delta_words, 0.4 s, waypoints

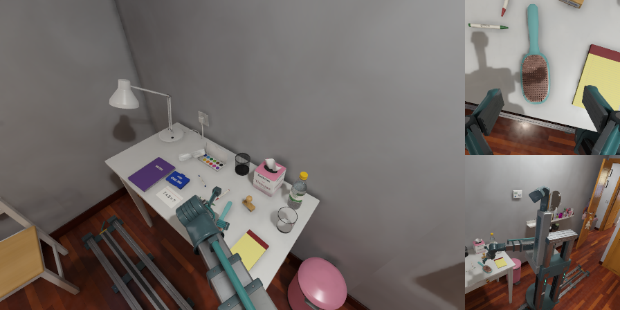R -68 699 401, 18 90 39, 91 0 -42, 96. Base. Head 52 42. Camera 1593, 0 67 74, 100 0 0

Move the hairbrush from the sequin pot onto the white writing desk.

done
